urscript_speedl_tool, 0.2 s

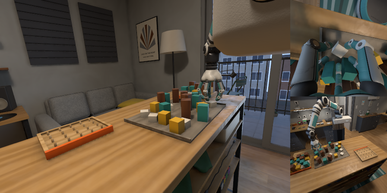R 346 194 729, 0 100 0, -100 0 -8, 61, tips 0 -39 146, 36 -12 146, 23 31 146, -23 31 147, -36 -12 146. Base. Camera 257, -2 22 98, 100 8 0

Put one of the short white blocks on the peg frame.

speedl(in_tool([0.000, 0.001, 0.013, 0.00, 0.00, 0.00]), a=5)
rq_move(155)
set_thumb([0.000, 0.000, 0.000])
set_index([0.000, 0.000, 0.000])
set_middle([0.000, 0.000, 0.000])
set_ring([0.000, 0.000, 0.000])
set_little([0.000, 0.000, 0.000])
set_base([0.000, 0.000, 0.00])
